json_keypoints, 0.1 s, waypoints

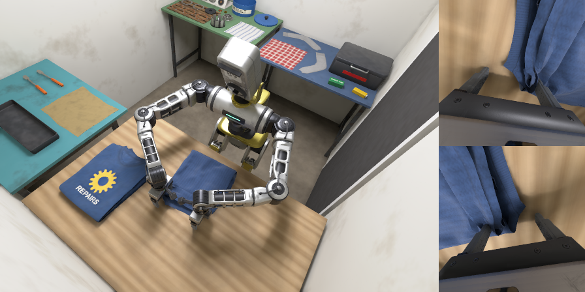R 507 -121 803, -2 0 -100, 100 3 -2, 94. L 499 81 802, -3 0 -100, -100 -3 3, 94. Base. Camera 819 266 1841, -55 -24 -80, -50 86 8
{"right": {"points": [509.6, -120.8, 923.5, 450.4, -122.8, 804.7, 563.9, -119.2, 802.3]}, "left": {"points": [502.6, 81.0, 921.6, 442.2, 79.5, 803.3, 556.0, 82.7, 800.0]}, "base": [0.0, 0.0, 0.000]}

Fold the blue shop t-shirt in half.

{"right": {"points": [511.2, -121.2, 929.2, 451.3, -123.2, 810.8, 564.8, -119.7, 807.8]}, "left": {"points": [502.7, 81.4, 928.1, 443.4, 79.5, 809.3, 557.0, 83.3, 806.9]}, "base": [0.3, 0.0, 0.000]}
